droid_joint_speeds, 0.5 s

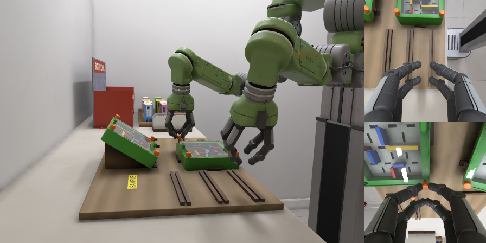R joints -27 16 42 52 98 157 134, 534 -25 82, 1 -25 -97, 100 0 1, 8, tips 18 -12 146, 18 13 146, -18 5 145, -18 -6 145. L joints 38 -6 88 18 86 -153 32, 444 377 108, 0 -42 -91, -100 0 -1, 16, tips 18 16 146, 18 -16 146, -18 -16 146, -18 15 147. Torso joints 767. Base. Camera 683 1002 277, -15 -98 -15, -99 15 2

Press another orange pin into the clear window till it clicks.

[0.00, 0.00, -0.03, 0.02, 0.02, -0.02, 0.02, 1.00, 0.000, 0.000, 0.000, 0.000, 0.000, 0.000, 0.000, 0.000, 0.000, 0.000, 0.000, 0.000, 0.00, 0.00, 0.00, 0.00, 0.00, 0.00, 0.00, 0.88, 0.000, 0.000, 0.000, 0.000, 0.000, 0.000, 0.000, 0.000, 0.000, 0.000, 0.000, 0.000, 0.000, 0.000, 0.000, 0.000]
